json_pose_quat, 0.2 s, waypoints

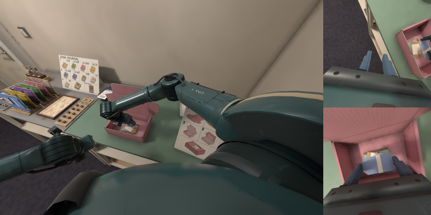R 542 -82 96, 25 -29 -92, -75 -66 0, 83. L 442 128 168, 48 6 -87, 10 -100 -1, 30. Base. Head -33 46. Camera 97 -44 632, 58 -38 -72, -55 -84 0
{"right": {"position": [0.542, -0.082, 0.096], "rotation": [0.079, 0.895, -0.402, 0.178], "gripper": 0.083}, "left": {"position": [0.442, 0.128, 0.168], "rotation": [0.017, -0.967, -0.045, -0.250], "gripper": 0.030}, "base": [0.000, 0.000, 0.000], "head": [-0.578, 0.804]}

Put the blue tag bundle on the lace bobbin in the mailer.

{"right": {"position": [0.551, -0.087, 0.062], "rotation": [0.077, 0.895, -0.400, 0.181], "gripper": 0.073}, "head": [-0.576, 0.804]}
